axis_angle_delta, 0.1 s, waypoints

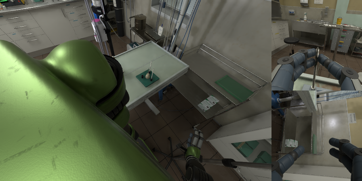R 407 -72 127, 90 40 -17, 16 7 99, 49, tips 0 -34 145, 12 33 146, -12 33 146. L -205 534 142, -99 -11 -11, -11 99 0, 1, tips 0 9 145, 12 -9 147, -12 -9 147. Base. Head 52 57. Camera 74 56 742, 34 43 -83, 79 -62 0

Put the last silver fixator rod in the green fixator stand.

right position: 0.1 0.0 0.0; rotation: -0.38 0.38 -0.84 0.9; thumb: 0.0 0.0 0.0; index: 0.0 -0.1 0.0; middle: 0.0 -0.1 0.0
left position: 0.0 0.0 1.4; rotation: 0.60 0.50 0.62 0.5; gripper: 0.0; thumb: 0.0 -0.7 -0.3; index: 0.0 0.5 -0.2; middle: 0.0 0.6 -0.3
base: 0.0 0.0 0.0
head: -1.0 0.2
